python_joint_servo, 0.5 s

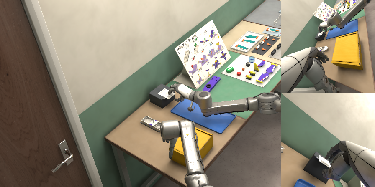R joints 55 38 -50 54 -20 -37 91, 945 -364 887, 67 -20 -71, 68 -21 70, 35, tips 14 25 134, 25 76 135, 6 77 135, -11 78 132. L joints 79 42 -56 86 82 -71 -3, 754 80 966, 5 12 -99, -51 86 8, 91, tips 10 3 134, 24 -105 136, 6 -104 135, -11 -106 131. Torso joints 601. Base. Camera 180 1066 2218, 45 -65 -62, -87 -47 -15
right.servo_j([0.964, 0.664, -0.873, 0.943, -0.355, -0.652, 1.590])
right.gripper.move(0.035)
right.move_thumb(0.014, 0.025, 0.134)
right.move_index(0.025, 0.076, 0.135)
right.move_middle(0.006, 0.077, 0.135)
right.move_ring(-0.011, 0.078, 0.132)
left.servo_j([1.384, 0.730, -0.972, 1.497, 1.431, -1.245, -0.051])
left.gripper.move(0.091)
left.move_thumb(0.010, 0.003, 0.134)
left.move_index(0.024, -0.105, 0.136)
left.move_middle(0.006, -0.104, 0.135)
left.move_ring(-0.011, -0.106, 0.131)
torso.move(0.601)
base.move(0.000, 0.000, 0.000)

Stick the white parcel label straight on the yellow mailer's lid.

right.servo_j([1.044, 0.576, -0.873, 0.659, -0.447, -0.490, 1.679])
right.gripper.move(0.021)
right.move_thumb(0.015, 0.031, 0.134)
right.move_index(0.025, 0.067, 0.135)
right.move_middle(0.006, 0.067, 0.135)
right.move_ring(-0.011, 0.066, 0.132)
left.servo_j([1.384, 0.730, -0.972, 1.499, 1.429, -1.246, -0.049])
left.gripper.move(0.090)
left.move_thumb(0.010, 0.002, 0.134)
left.move_index(0.025, -0.104, 0.136)
left.move_middle(0.007, -0.104, 0.135)
